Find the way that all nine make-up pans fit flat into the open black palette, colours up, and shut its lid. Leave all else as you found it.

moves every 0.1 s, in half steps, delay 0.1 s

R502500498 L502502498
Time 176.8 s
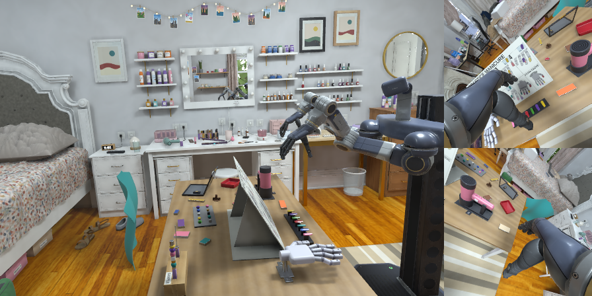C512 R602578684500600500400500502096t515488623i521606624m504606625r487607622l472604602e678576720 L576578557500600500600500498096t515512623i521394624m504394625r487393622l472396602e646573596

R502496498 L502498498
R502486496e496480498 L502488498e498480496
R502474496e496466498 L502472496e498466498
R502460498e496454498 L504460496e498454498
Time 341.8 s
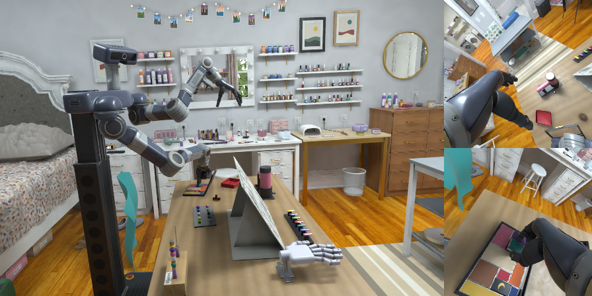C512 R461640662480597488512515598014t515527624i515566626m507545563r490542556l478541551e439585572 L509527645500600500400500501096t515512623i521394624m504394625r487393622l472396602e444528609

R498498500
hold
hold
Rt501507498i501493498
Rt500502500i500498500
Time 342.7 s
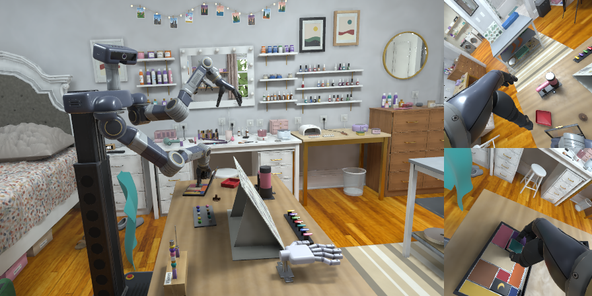C512 R461640662480597488512515598017t515524625i515568626m507545563r490542556l478541551e439585572 L509527645500600500400500501096t515512623i521394624m504394625r487393622l472396602e444528609

Rt500498500i500503500m500499503r500499502l500499501
Rm500499506r501497503l500499504
Rt500501500i500500499m500500506r500499506l500499503
Rm500500506r500499504l501499505
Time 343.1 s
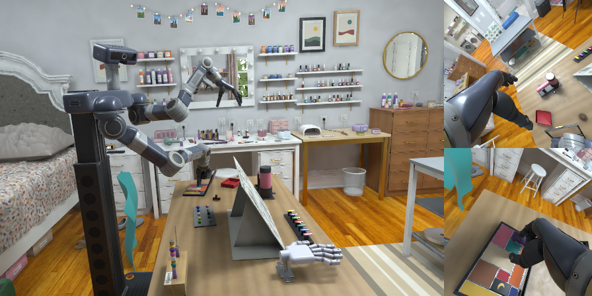C512 R461640662480597488512515598020t515522625i515572626m507544567r490540559l478540554e439585572 L509527645500600500400500501096t515512623i521394624m504394625r487393622l472396602e444528609

Rm500500505r500500503l501499504
Rm500499504r500500502l501499504
Rm499500502r500500502l500500502
Rm499500501r500500502
Rr500500502l500500501
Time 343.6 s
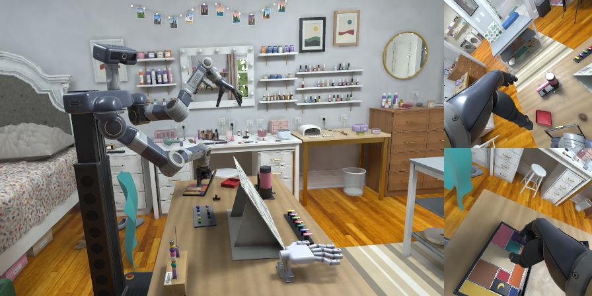C512 R461640662480597488512515598019t515523625i515571625m506543573r490540564l478539559e439585572 L509527645500600500400500501096t515512623i521394624m504394625r487393622l472396602e444528609

R498496500m500500501r500500502
R498478500
R498452500
R498422498
R500400498e529468497
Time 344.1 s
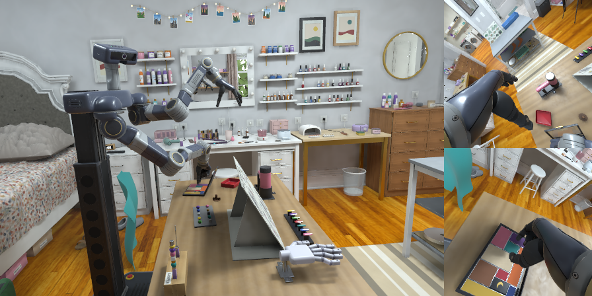C512 R461635663480597488512515598019t515523625i515571625m506543574r490540566l478539560e440584572 L509527645500600500400500501096t515512623i521394624m504394625r487393622l472396602e444528609

R507386495502500496500e533460494
R518386488505498493500
R552412472507498489500
R584446455510500487500
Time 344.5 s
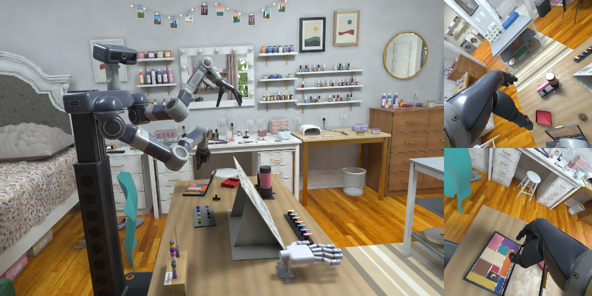C512 R465609661485598491512511599019t515523625i515571625m506543574r490540566l478539560e447575568 L509526645500600500400500501096t515512623i521394624m504394625r487393622l472396602e444528609

R603476446510500485500
R605500446510498485500
R583536457508498485500
R554566472507500489500
